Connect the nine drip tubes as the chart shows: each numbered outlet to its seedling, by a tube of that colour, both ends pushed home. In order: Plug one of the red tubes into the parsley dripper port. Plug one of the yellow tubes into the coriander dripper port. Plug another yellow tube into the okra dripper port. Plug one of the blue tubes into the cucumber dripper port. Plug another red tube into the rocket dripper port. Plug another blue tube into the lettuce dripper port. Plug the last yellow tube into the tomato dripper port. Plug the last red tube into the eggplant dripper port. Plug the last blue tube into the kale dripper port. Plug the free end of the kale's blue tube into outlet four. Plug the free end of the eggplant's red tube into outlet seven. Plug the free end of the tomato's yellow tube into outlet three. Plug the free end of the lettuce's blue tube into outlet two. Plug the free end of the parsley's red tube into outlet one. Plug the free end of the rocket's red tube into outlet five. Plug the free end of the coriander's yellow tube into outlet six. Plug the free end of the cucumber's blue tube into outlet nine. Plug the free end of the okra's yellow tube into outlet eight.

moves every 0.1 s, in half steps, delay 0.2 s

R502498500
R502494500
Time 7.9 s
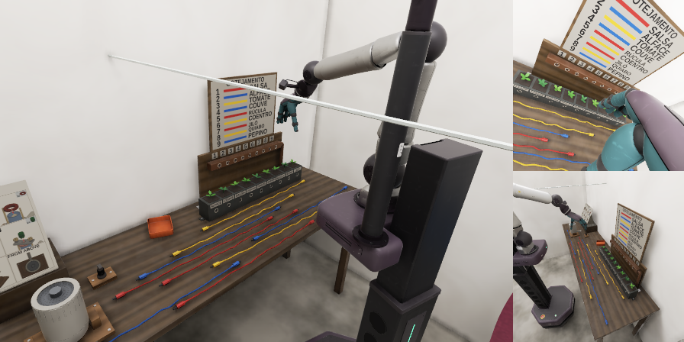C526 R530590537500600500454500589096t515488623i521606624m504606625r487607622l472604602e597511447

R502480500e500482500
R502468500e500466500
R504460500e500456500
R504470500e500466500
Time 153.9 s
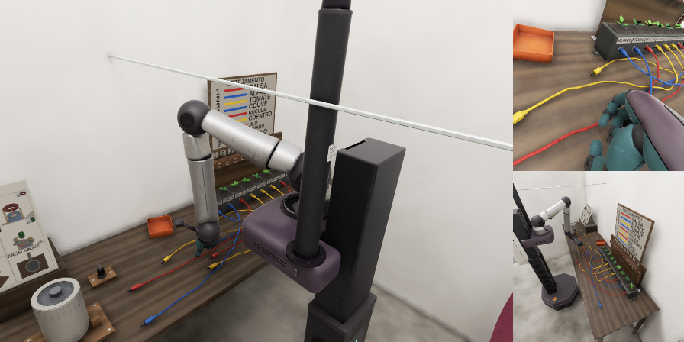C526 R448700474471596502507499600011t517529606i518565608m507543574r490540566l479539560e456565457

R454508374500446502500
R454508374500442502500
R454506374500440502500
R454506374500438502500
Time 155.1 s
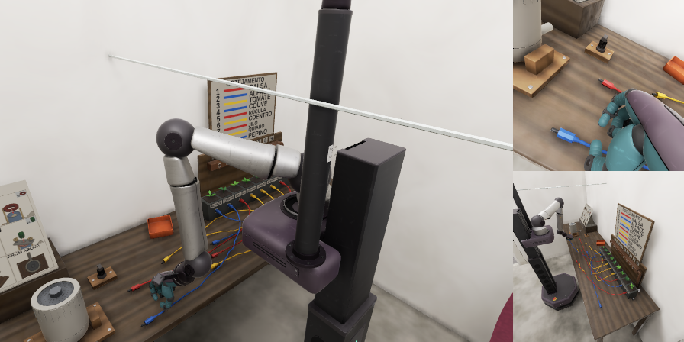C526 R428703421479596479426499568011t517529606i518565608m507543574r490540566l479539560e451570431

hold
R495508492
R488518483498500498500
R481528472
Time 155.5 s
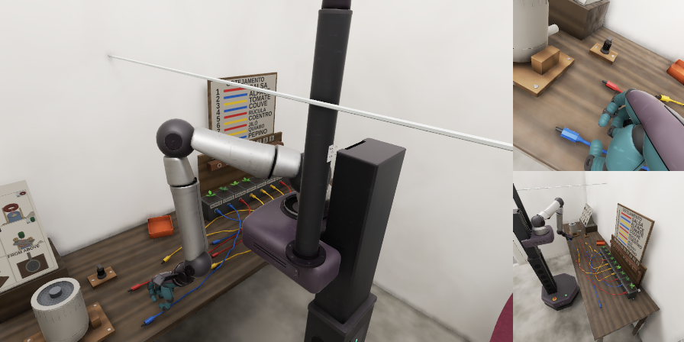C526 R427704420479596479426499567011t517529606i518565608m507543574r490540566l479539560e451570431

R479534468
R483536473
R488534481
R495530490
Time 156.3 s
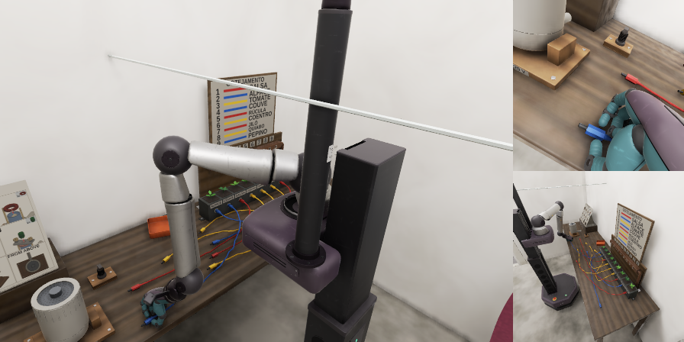C526 R423714414480596478426500567011t517529606i518565608m507543574r490540566l479539560e449580426

Rt500505500i500495500
hold
hold
Ri501495500
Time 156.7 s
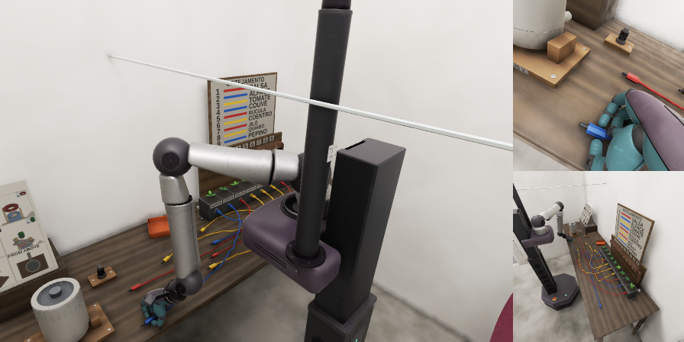C526 R423714414480596478426500567006t517532606i518562608m507543574r490540566l479539560e449580426

Rt500497500i500499500
Rt501505496i502492495m500500499r500500498l500500499
Rt502515491i503485490m500500497r500500497l500500497
Rt503522488i504481487l501500497
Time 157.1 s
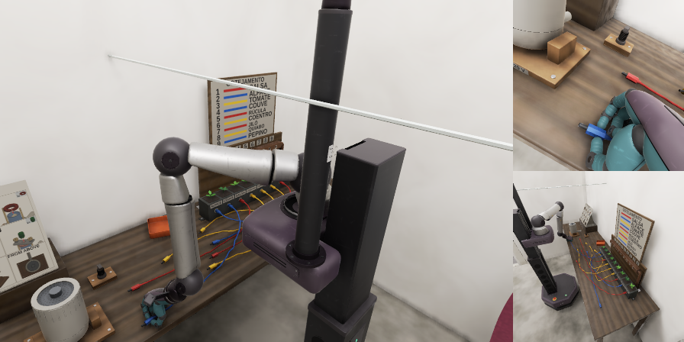C526 R423714414480596478426500567005t517532606i518559608m507543574r490540566l479539560e449580426

Rm500500497r500500497
Rt502517492i502484492m500500497r500500497l501501497
Rt502512495i502488495m500500497
Rt501508497i501491497m500500497r500500497
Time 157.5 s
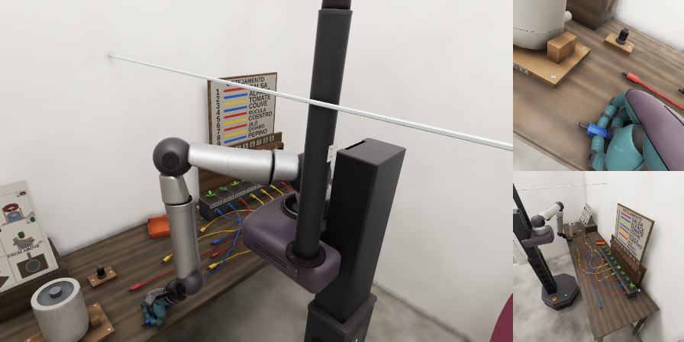C526 R423714414480596478426500567001t518535605i519558606m507543570r490540562l479539556e449580426

Ri500490495m500500497r500500497l500500498
Rt502509495m500500497l500500498
Rm500500497r500501497l500500498
hold
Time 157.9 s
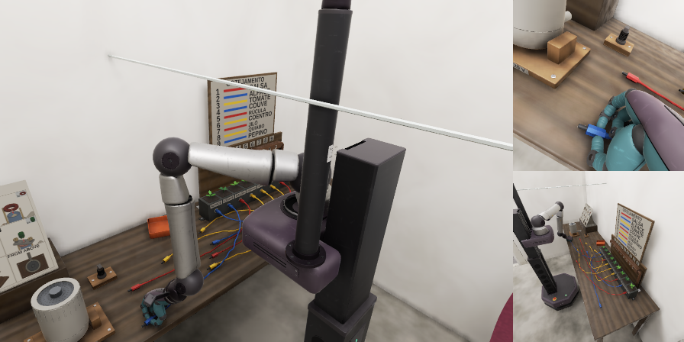C526 R423714414480596478426500567002t517534606i518558608m507543566r490540559l479540553e449580426

Rm500501498l500501499
R502490502
R504472504r499501499l500501499
R507450513498506500500
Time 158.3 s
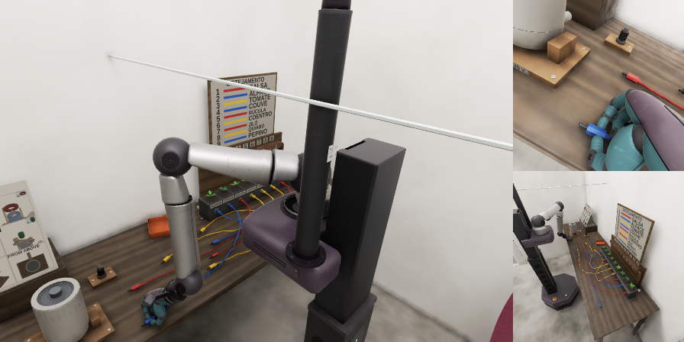C526 R423714414480596478426500567002t518534606i518558608m507544564r490541557l479541552e449580426

R515432527498512500500
R523422550498520500500m500501499r500502499l500501500
R537422575498526500500
R549430596498530500500t501510495i502489494
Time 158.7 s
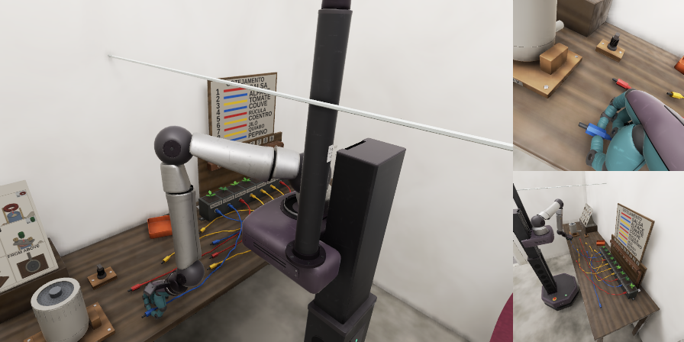C526 R424704418479595478430501571002t518534606i518558608m507544563r490542556l478541551e451570430

R556440607498530500500t501513493i503487492
R561448613498530500500t501515492i503485491
R561450615498530500500i503486491
R563452615498532502500t501509495i502490494m500500499l500500499
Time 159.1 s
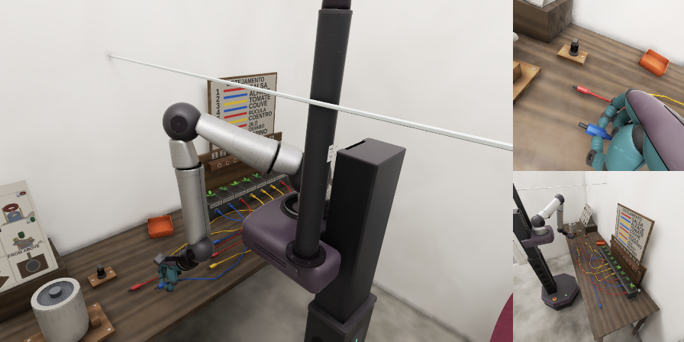C526 R433693436475595481443502582002t518534605i518558608m507545563r490543556l478542551e455559440

R563452615498532502500t501509496i501491495
R563454615498530502500e540452563
R563454615498530500500m500500501e548450564
R563454617498530500500e554448563
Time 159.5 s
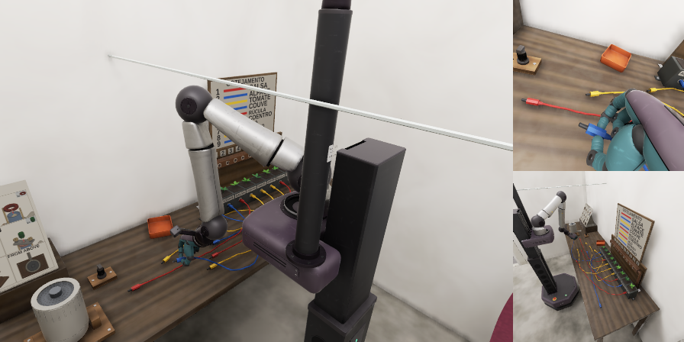C526 R443685455471594485460502592003t518534606i518558608m507545562r490543555l478542550e461551453

R561452617498530502500
R561452615498530502500
R563452615500530502500
R563452615500532502500
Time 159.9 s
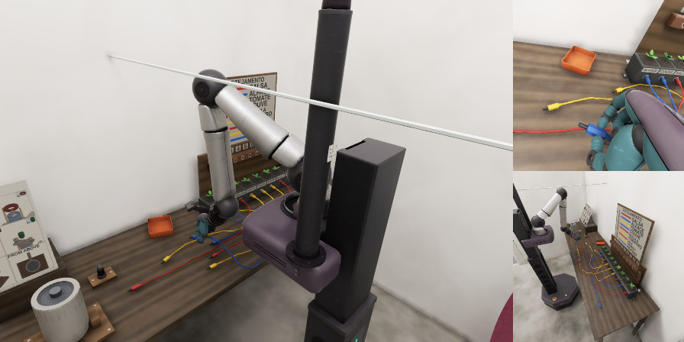C526 R454677476468594489477503597003t518534606i518558608m507545563r490543555l478542550e471542464

R563452615498532502500
R561452615498530502500
R561452615498530502500
R563452617500530500500
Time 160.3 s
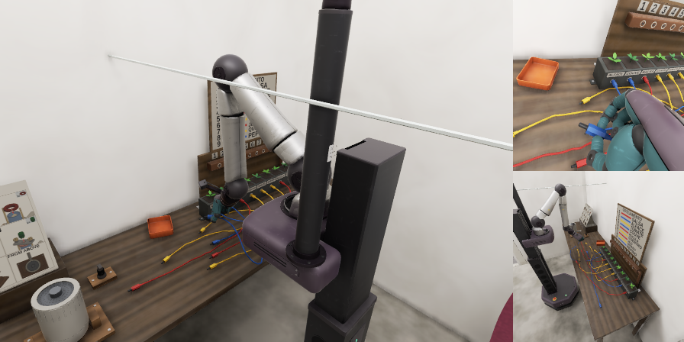C526 R464669496465594494495504600003t518534606i518558608m507545563r490543555l478542550e485533472

R561454617500530502500
R559458617500530502500
R555462619500532502500
R553466622500532502500
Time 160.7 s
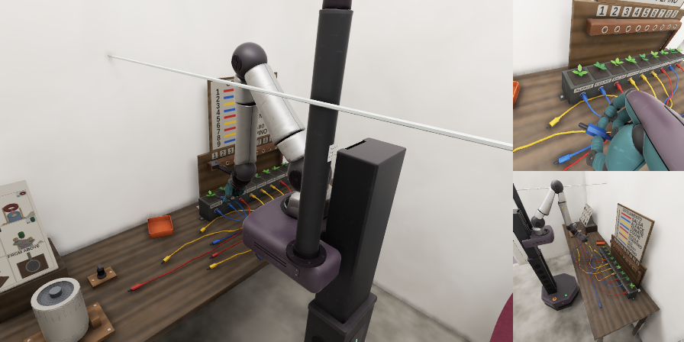C526 R474661516464593500513505599003t518534606i518558608m507545563r490543555l478542550e497526475

R550472624500532502500
R546478628500530502500
R542486629500530502500
R538490631500530502500
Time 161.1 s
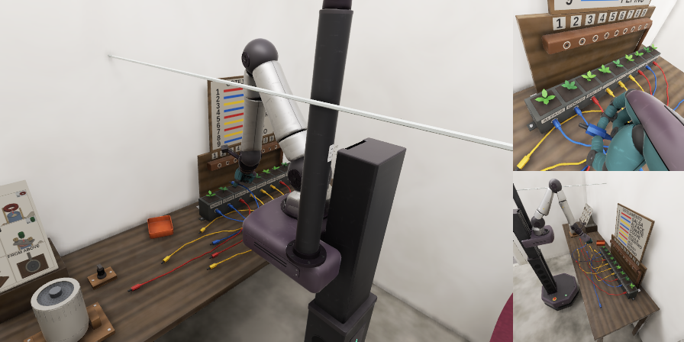C526 R483656538463593507531505595003t518534606i518558608m507545563r490543555l478542550e502525477

R536492631500532502500t502510495i502489494l501500501
R534494631500532502500
R534494631500530502500t502513493i503487492
R532494630502530502500t501515492i503485491
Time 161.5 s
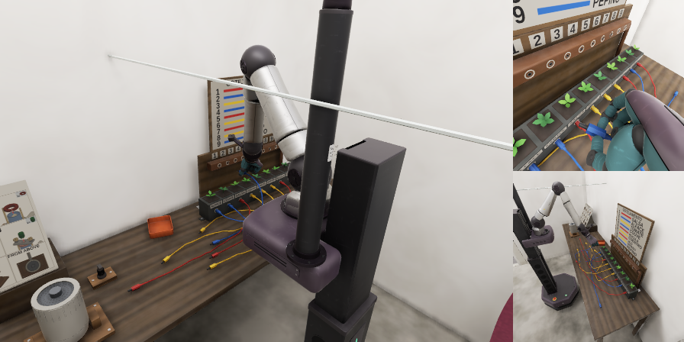C526 R489655561464592513548507587003t518534606i518558608m507545563r490543556l478542551e498532483

R534494629502530502500t502517490i504484489
R530498630502530502500t502519489i504482488
R528502632502530502500t503521487i504480486
R517516619502524502500
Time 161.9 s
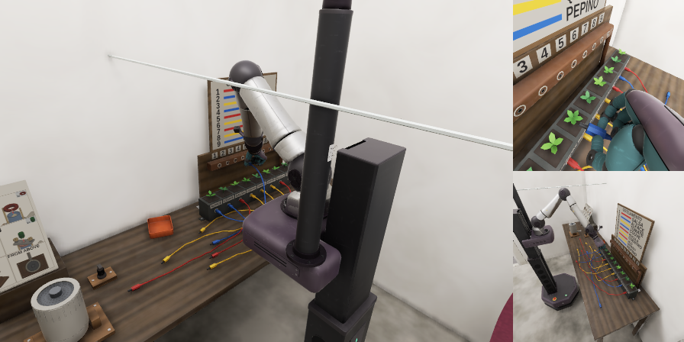C526 R495654584465592520563507577002t518535605i518558607m507545563r490543556l478542551e489545488

R501536594502518502500t503520488
R490546565
R485544538
R490530519
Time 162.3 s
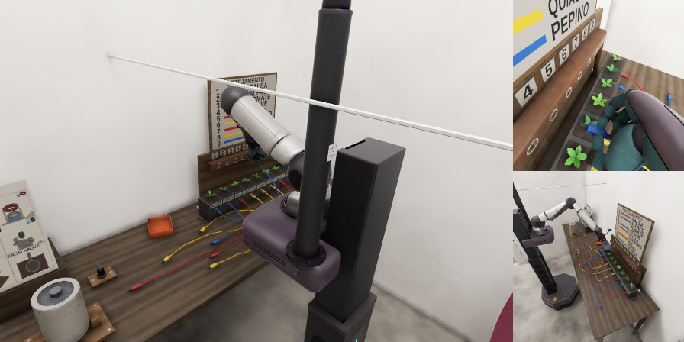C526 R496660603467591524572508569002t518535605i519558607m507545563r490543556l478542551e483564495

R495514507t502516491i503483489m500500499
Rt501512494i502487492m500500498r500501499l500500499
Rt501508497i501491495
Rm500500499r500500499
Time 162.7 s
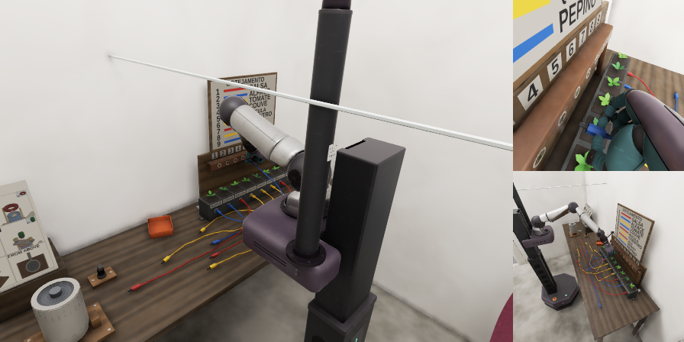C526 R495663605467591525572507569002t518535605i519558607m507545562r490543556l478542551e482569497

R502500498m500500501
hold
hold
hold
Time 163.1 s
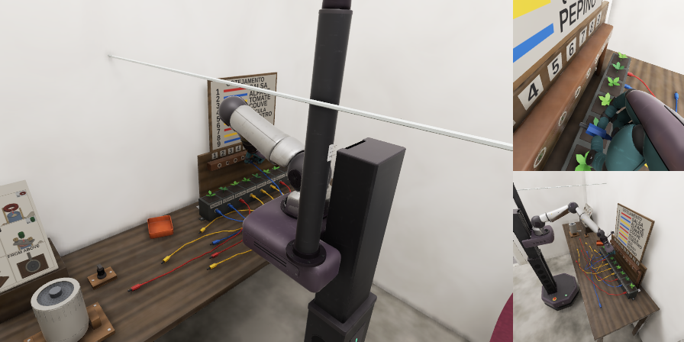C526 R495664605467591525572507569003t518534606i518558608m507545562r490543555l478542550e482569497

R502498498
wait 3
R502498498
R500496500498500498500
R494494505493500493500
R487492509489498487500
R481490514484498483500
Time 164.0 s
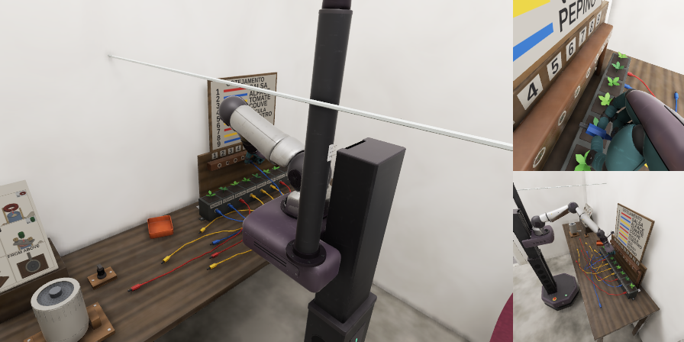C526 R495663605468592524572507569003t518534606i518558608m507545562r490543555l478542550e481570497

R479490516485498485500
R482492518489500489500
R485496515
R487498513
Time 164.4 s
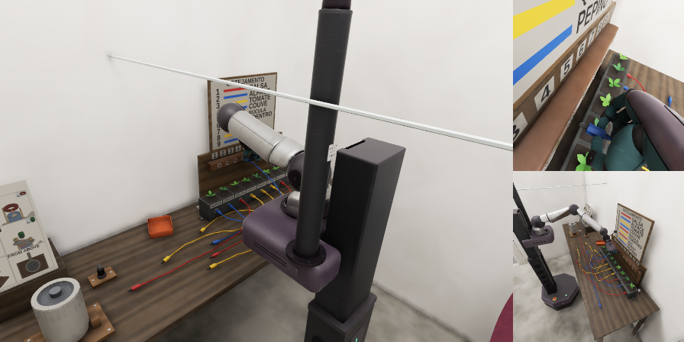C526 R492662608476596516572507569003t518534606i518558608m507545562r490543555l478542550e480576498

R491498507
R494496505500498500500
R496496502t501510495i502489494r500500501l501500501
Rt502513493i503487492
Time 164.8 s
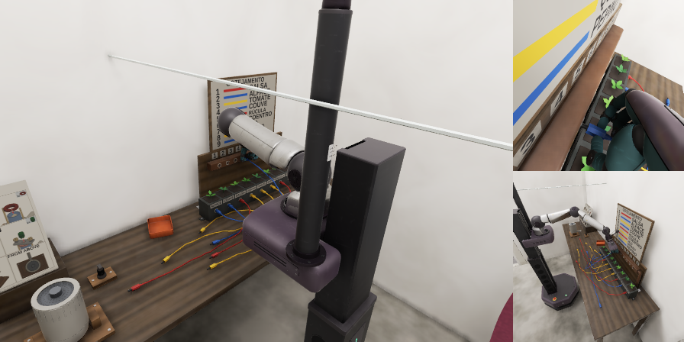C526 R490662610477596514572507569003t518534606i518558608m507545562r490543555l478542550e481579499

Rt502515492i503485491
Rt503517490i504484489
Rt503519489i504482488
Rt504521488i505480486
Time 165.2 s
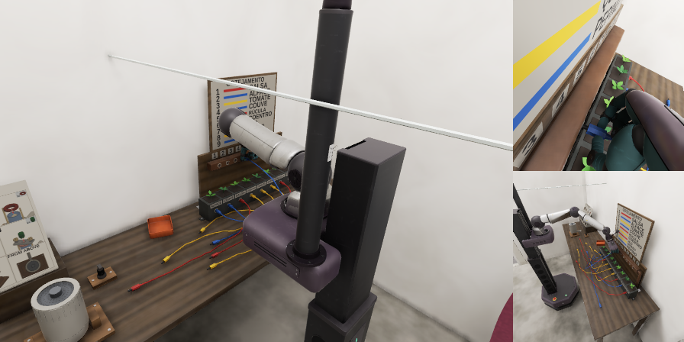C526 R490662610477596514572507569002t517535605i518558607m507545562r490543556l478542551e481579499

hold
hold
Rt503520488
R492498503
R486498505
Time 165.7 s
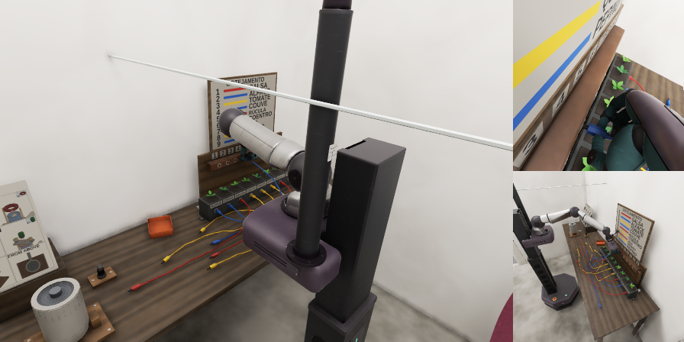C526 R490662610477596514572507569002t518535605i518558607m507545562r490543556l478542551e481579499

R483498508
R483496508
R481496508
R479496508
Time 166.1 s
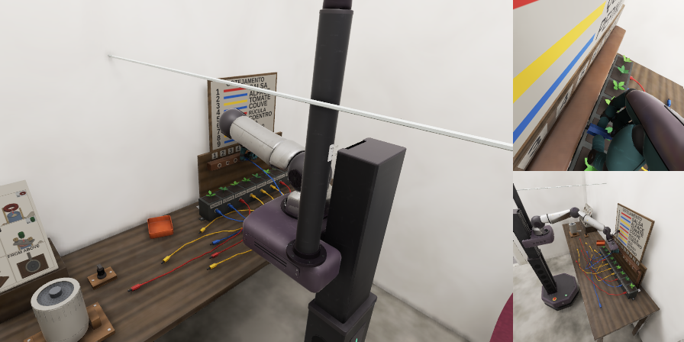C526 R489662611478596514572507569002t517536605i518558607m507545562r490543556l478542551e481580499

R478494506
R476494506
hold
hold
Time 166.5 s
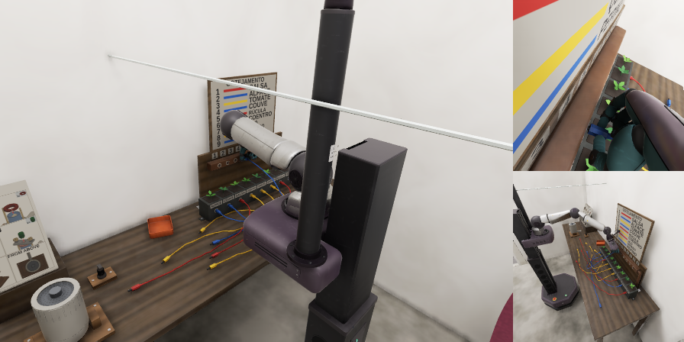C526 R489662611478597514573507568001t516536605i518558607m507545562r490543556l478542551e482581500

R480494506
R484494503
hold
hold
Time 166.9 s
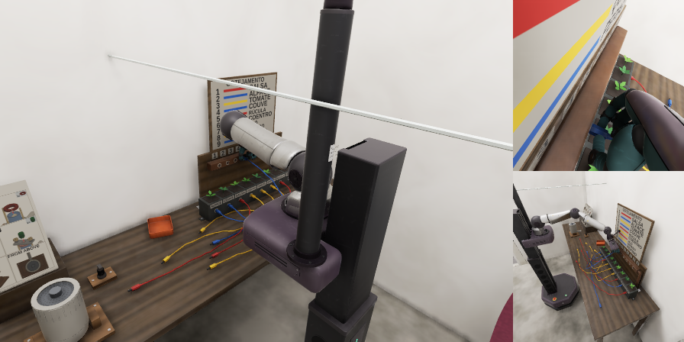C526 R488663612478596514573507568001t516536605i518558607m507545562r490543556l478542551e482582500

hold
hold
hold
R488494503
R494494501
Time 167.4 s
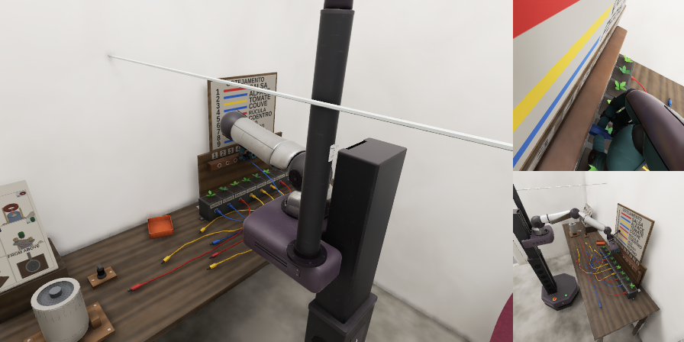C526 R488663612478596514573507568001t516536605i518558607m507545562r490543556l478542551e482582500

R496496498
R498496496t502515492i503484490
Rt500505497i501494497
Rt500499500i500501500
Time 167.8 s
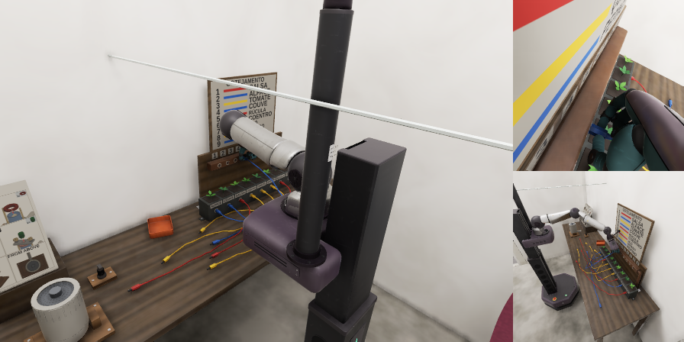C526 R488663611477596514572507569002t517536605i518558607m507545562r490543556l478542551e481581500

Rt499496501i499502500
Rt500496500i500502500
R498496498500500500500
Rt500500499i500500499
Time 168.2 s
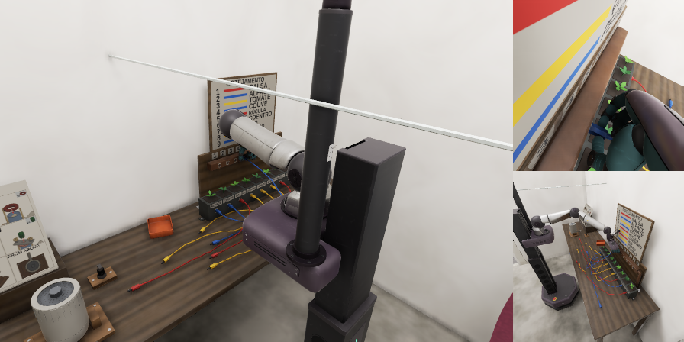C526 R488662611477596514572507569007t516532605i518562608m507545562r490543556l478542551e481580499

hold
R502494498t500499500i500502499m500499502r500499502l500499501
R504484496t501498501m500498507r500498503l500498504
R507472491t501497502i500503500m500499508r500498507l501497504
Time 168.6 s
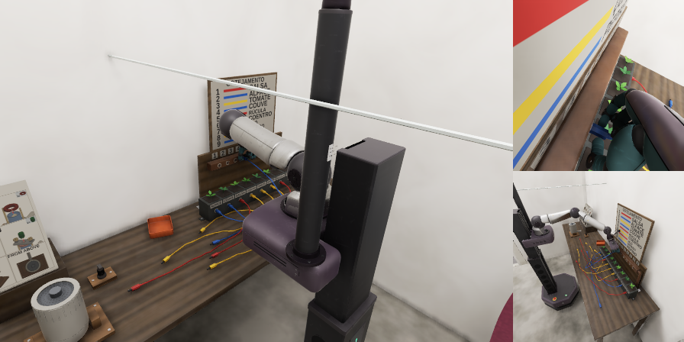C526 R487662611477596514572507569008t517532605i518563608m507545562r490543556l478542551e481580499

R516466482i500501500m500499507r500499504l501499505
R527460471m500500506l500500503
R542450456r500500502l500500503
R553442443
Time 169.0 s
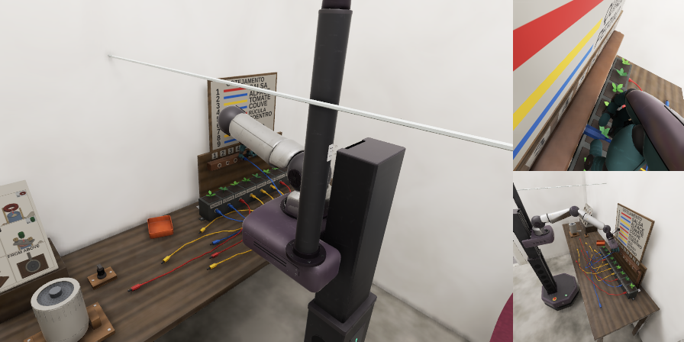C526 R490657609477596514572507569011t517529606i518565607m507543571r490541562l479540556e480575497

R559438438l501499502
R553444443r500500502l500500502
R542456456
R529470471l500500501
